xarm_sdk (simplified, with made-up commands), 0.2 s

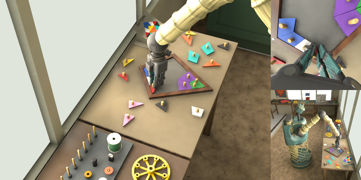R 718 -380 37, 0 0 -100, -69 72 0, 16. Base. Camera 523 787 1281, 16 -65 -74, -97 -23 -2
arm.set_servo_cartesian([718.0, -380.5, 36.6, -180.0, -0.1, -136.4])
arm.set_gripper_position(118)
base.move(0.0, 0.0, 0.0)

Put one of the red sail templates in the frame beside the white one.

arm.set_servo_cartesian([717.9, -380.4, 35.9, -179.9, 0.0, -136.4])
arm.set_gripper_position(195)
